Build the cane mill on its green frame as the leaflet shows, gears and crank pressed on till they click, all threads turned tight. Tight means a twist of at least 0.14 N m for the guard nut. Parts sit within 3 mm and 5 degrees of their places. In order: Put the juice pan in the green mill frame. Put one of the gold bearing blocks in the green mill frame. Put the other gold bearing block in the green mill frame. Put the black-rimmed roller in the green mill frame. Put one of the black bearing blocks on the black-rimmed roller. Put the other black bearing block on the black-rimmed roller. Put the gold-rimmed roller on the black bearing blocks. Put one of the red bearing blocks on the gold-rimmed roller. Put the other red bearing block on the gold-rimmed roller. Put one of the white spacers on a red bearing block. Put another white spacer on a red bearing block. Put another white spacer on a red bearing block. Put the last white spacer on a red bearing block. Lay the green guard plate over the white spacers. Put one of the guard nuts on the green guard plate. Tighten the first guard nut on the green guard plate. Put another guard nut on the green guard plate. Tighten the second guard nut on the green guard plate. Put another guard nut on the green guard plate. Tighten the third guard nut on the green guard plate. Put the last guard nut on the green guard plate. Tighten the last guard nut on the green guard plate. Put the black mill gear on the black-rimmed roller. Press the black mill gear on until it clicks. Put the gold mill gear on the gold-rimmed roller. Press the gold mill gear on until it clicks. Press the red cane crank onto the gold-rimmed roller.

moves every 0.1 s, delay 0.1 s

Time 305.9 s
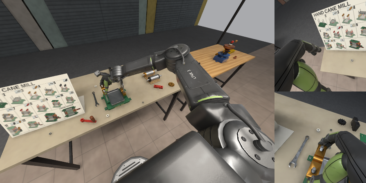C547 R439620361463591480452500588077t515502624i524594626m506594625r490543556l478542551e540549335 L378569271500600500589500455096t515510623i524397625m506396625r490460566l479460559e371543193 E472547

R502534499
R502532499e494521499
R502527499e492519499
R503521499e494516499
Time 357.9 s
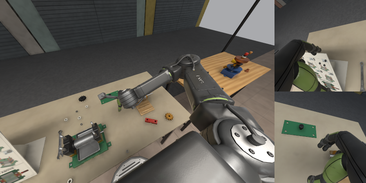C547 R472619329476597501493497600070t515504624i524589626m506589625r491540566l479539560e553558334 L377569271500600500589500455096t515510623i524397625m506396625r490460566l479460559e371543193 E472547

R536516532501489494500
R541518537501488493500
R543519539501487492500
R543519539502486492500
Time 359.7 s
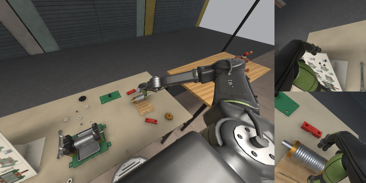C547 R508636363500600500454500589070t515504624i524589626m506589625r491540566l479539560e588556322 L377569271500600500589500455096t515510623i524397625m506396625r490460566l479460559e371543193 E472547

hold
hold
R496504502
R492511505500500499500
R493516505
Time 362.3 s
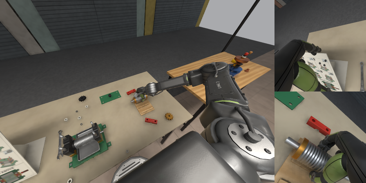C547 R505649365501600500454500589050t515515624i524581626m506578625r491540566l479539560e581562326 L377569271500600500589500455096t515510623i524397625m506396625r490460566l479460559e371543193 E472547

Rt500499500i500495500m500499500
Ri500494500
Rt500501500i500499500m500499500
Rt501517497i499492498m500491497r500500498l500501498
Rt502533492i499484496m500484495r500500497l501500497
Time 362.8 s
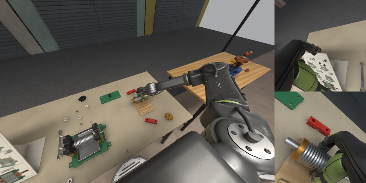C547 R505649365501600500454500589046t515515624i524575626m506576626r491540566l479539560e581562326 L377569271500600500589500455096t515510623i524397625m506396625r490460566l479460559e371543193 E472547

Rt504542486i498478494m499479493l501500497
Rm499480493r500500497l501500497
R500495500t503541485i498477493m499478492r499500497
R501491500l500500498
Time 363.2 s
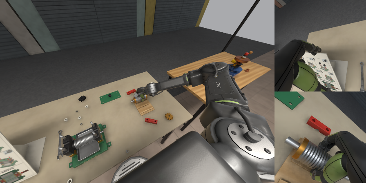C547 R505649365501600500454500589041t516518624i524574625m506574625r491540562l479539556e581562326 L377569271500600500589500455096t515510623i524397625m506396625r490460566l479460559e371543193 E472547

R500485500i498477494r500500497l500500498
R499478500
R499474499t505541485i497478494r500501497l500501498
R499478499
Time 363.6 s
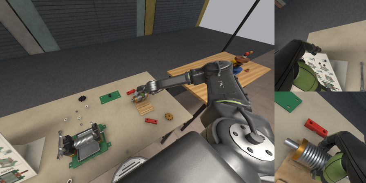C547 R505644365501600500454500589041t515518624i525574625m507574625r490540559l479539554e582560325 L377569271500600500589500455096t515510623i524397625m506396625r490460566l479460559e371543192 E472547

R500486499
Rr500501498l500501499
hold
hold
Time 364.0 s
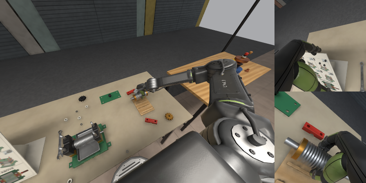C547 R505640365501600500454500589041t515518624i524574625m507574625r490541557l478541552e584558324 L377569271500600500589500455096t515510623i524397625m506396625r490460566l479460559e371543192 E472547

Rm499479493r499502499l500501499
hold
hold
hold
R499496498
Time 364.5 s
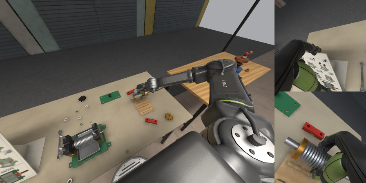C547 R505640365501600500454500589041t515518624i524574625m507574625r490543556l478542551e584558324 L377569271500600500589500455096t515510623i524397625m506396625r490460566l479460559e371543192 E472547

hold
hold
hold
R493483491
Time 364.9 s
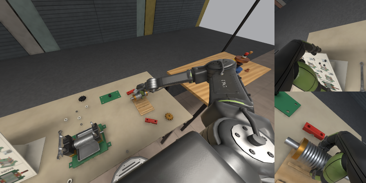C547 R505640364501600500454500589041t516518624i524574625m507574625r490543556l478542551e583558324 L377569271500600500589500455096t515510623i524397625m506396625r490460566l479460559e371543192 E472547

R484470482
R476459475e490484505 Le500499501
R473454471e486479507
R471450469
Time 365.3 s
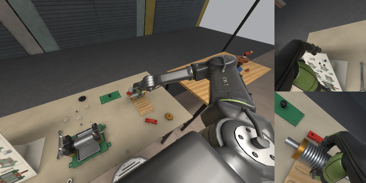C547 R497628356501600500454500589041t516518624i524574625m507574625r490543556l478542551e582555325 L377569271500600500589500455096t515510623i524397625m506396625r490460566l479460559e370543192 E472547

R471451468
R471455467
R469459466
R466471463499500501500e459482509
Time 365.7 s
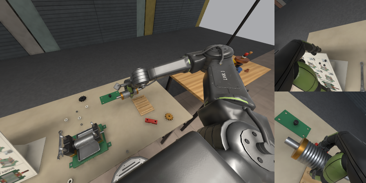C547 R485610343501600500454500589041t516518624i524574625m507574625r490543556l478542551e573547329 L377570271500600500589500455096t515510623i524397625m506396625r490460566l479460559e371543192 E472547

R463482459e452486509
R461491456e444491508
R459494456500499501500e439494504
R458497455e436495499
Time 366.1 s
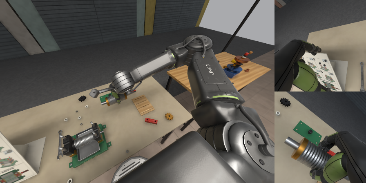C547 R468604325500600500453500588041t516518624i524574625m507574625r490543556l478542551e552540333 L378569271500600500589500455096t515510623i524397625m506396625r490460566l479460559e371543193 E472547

R459497455e435496493
R459496454499499501500e436499487
R460497455e440499482
R460496455
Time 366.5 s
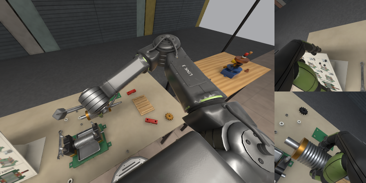C547 R449604305499600499452500588041t516518624i524574625m507574625r490543556l478542551e524539330 L378570271500600500589500455096t515510623i524397625m506396625r490460566l479460559e371543193 E472547

R461497456
R465501461e454524478
R472506468e464538482
R483509481499500502500e478530487
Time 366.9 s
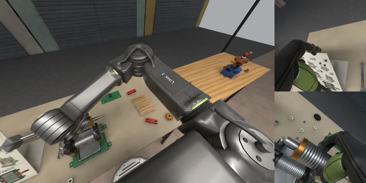C547 R433605287499600499452501588041t516518624i524574625m507574625r490543556l478542551e501543320 L378569271500600500589500455096t515510623i524397625m506396625r490460566l479460559e372543193 E472547

R493508491e490522494
R499502497
hold
hold
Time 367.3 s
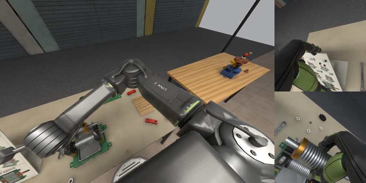C547 R429610283498600498452500588041t516518624i524574625m507574625r490543556l478542551e495555317 L378571271500600500589500455096t515510623i524397625m506396625r490460566l479460559e371543193 E472547

R501496499
hold
hold
hold
hold
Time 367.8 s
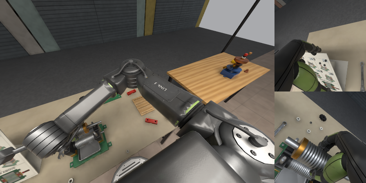C547 R429610283498600498452500588041t516518624i524574625m507574625r490543556l478542551e495555317 L378570271500600500589500455096t515510623i524397625m506396625r490460566l479460559e372543193 E472547

R503496500
R504496500
hold
R502496500
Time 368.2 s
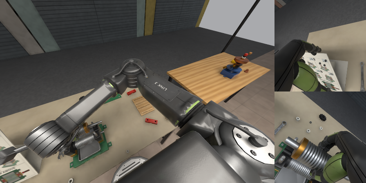C547 R429610283498600498452500588041t516518624i524574625m507574625r490543556l478542551e495555317 L378570271500600500589500455096t515510623i524397625m506396625r490460566l479460559e371543193 E472547

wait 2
R502503500501500499500
R502511501502500498500e496515496
R502518501502500499500e498526497
R502521501e500529497
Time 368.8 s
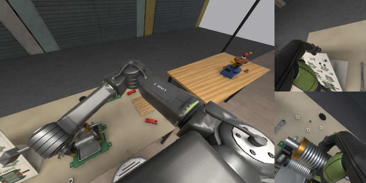C547 R429614284500600500452500588041t516518624i524574625m507574625r490543556l478542551e495558317 L378570271500600500589500455096t515510623i524397625m506396625r490460566l479460559e371543193 E472547

R502520501e502530497
R502516500500500500500e502526496
R502513499e502522496
R502509499e502516497
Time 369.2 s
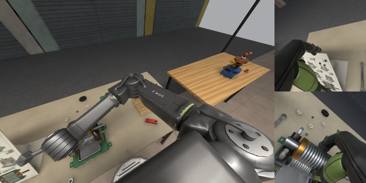C547 R429624284500600501453500588041t516518624i524574625m507574625r490543556l478542551e496571316 L378570271500600500589500455096t515510623i524397625m506396625r490460566l479460559e371543193 E472547

R502505499e500507498
R501503500t503533490i498483496m499484494
R501501499t501512498i499494499m500494499
Rt500499500i500501500m500501500
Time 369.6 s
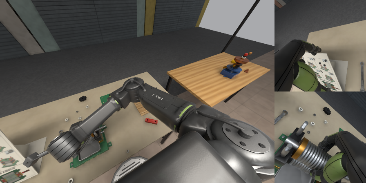C547 R429628284500600501452499588041t516518624i524574625m507574625r490543556l478542551e497575315 L378570271500600500589500455096t515510623i524397625m506396625r490460566l479460559e371543193 E472547

Rt500497500i500503500m500503500
Rt500495500i500505500m500505500
Rt500488500i500514500m500514500r500498504l501498502
Rt499491500i500510500m500510500r500499504l500499503
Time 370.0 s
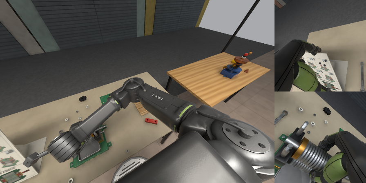C547 R429628284500600501452499588048t516514624i524577626m507577625r490543556l478542551e496575315 L378570271500600500589500455096t515510623i524397625m506396625r490460566l479460559e371543193 E472547

Rt499496500i500505500m499505500r500498507l501498506
Ri500499500r500500504l500499504
Rr500500503
Rt500501500r500500502l500500502
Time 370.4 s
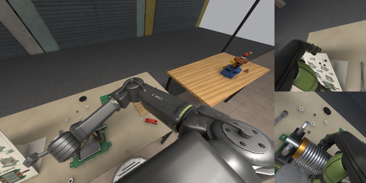C547 R429628284500600501452499588065t515507625i524587626m506586626r490541562l478539556e496575315 L378570271500600500589500455096t515510623i524397625m506396625r490460566l479460559e371543193 E472547

Rr500500502
Rr500500502l501500502
R502497500
R504487501500502500500r500499501
R507476502501504500500t500494500i500507500m500506500
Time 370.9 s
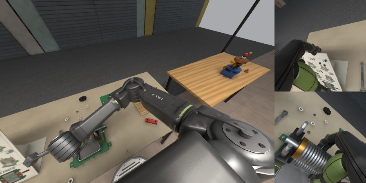C547 R430627284500600501453500588064t515507625i524586626m506586626r490541565l479539559e497575315 L378570271500600500589500455096t515510623i524397625m506396625r490460566l479460559e371543193 E472547

R514465505501509500500t500482499i500518499m500518500r500499501e499478505
R522458507500515500500t500482499i500517499m500518500e500465507
R531460510499522500500e502457507
R537469513499527499500m500504499e506457508 Le501498498
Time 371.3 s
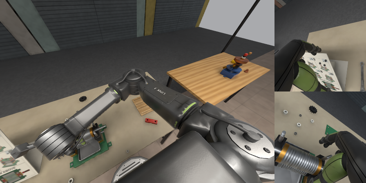C547 R437612287500600501469499595096t515490624i524604625m506604626r490540566l479539559e497566318 L378571271500600500589500455096t515510623i524397625m506396625r490460566l479460559e371543193 E472547

R543480515499531499500e511461509
R547491516500533499500e514466508 Le499506501
R547496517500533499500e517470508
R548500517499534499500e520471507
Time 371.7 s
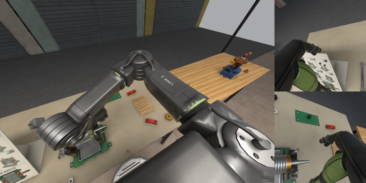C547 R455605293500600501514499599096t515489623i524605625m506606625r490540566l479539559e501548322 L378571271500600500589500455096t515510623i524397625m506396625r490460566l479460559e371543193 E472547

R548499517499535499500e523467506
R549499517500535499500e525466504
R549499516500535499500e528465503
R548501516499534499500e531468502
